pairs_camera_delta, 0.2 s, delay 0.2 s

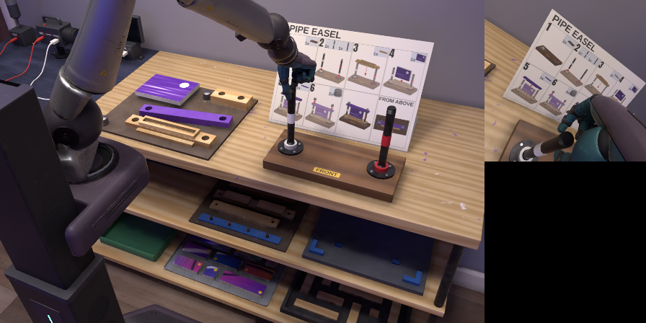R 126 -179 1220, 4 78 63, 59 -53 61, 13, tips 11 27 125, 21 65 126, 6 45 69, -10 42 62, -22 40 56. Base. Camera 847, -4 -78 -63

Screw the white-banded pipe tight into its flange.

position x=+0 y=+0 z=+0 grip=-13 thumb thumb_x=-2 thumb_y=+16 thumb_z=-1 index index_x=+3 index_y=-16 index_z=-3 middle middle_x=+0 middle_y=+0 middle_z=-1 little little_x=+0 little_y=+0 little_z=+0 | base forward=+0 left=+0 turn_left=+0.0
